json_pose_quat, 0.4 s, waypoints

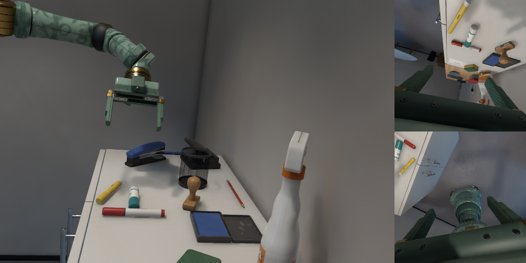R 412 -2 319, 0 0 -100, 0 -100 0, 110. L 576 312 180, 52 -55 -66, 69 72 -5, 110. Camera 1189 -320 394, -54 80 -24, 81 58 11
{"right": {"position": [0.412, -0.002, 0.319], "rotation": [0.000, 1.000, 0.000, -0.001], "gripper": 0.110}, "left": {"position": [0.576, 0.312, 0.180], "rotation": [0.375, 0.332, 0.848, -0.176], "gripper": 0.110}}

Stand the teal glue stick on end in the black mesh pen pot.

{"left": {"position": [0.582, 0.306, 0.178], "rotation": [0.379, 0.350, 0.841, -0.161]}}
